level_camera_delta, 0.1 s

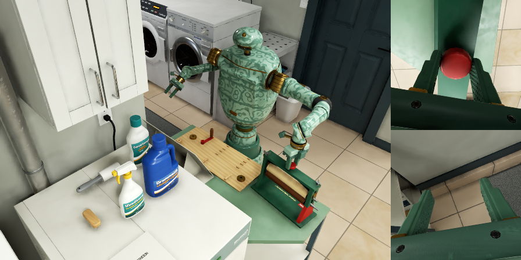R -185 1223 2004, -64 65 -42, -55 -1 83, 62. L 461 1037 1077, 0 100 1, 87 0 50, 38. Base. Camera 2098, 1 61 79, 100 -1 0

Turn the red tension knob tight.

R500500500 L501500499499500500514 B500500500
